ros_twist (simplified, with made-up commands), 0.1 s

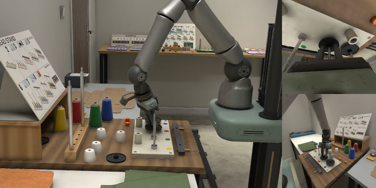R 397 116 850, -31 -14 -94, 43 -90 0, 30. Camera 442 1478 1353, 1 -96 -27, -100 -1 2

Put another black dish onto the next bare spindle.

twist: {linear: {x: 0.000, y: 0.000, z: 0.129}, angular: {x: 0.00, y: 0.00, z: 0.00}}
gripper: {position: 0.030}
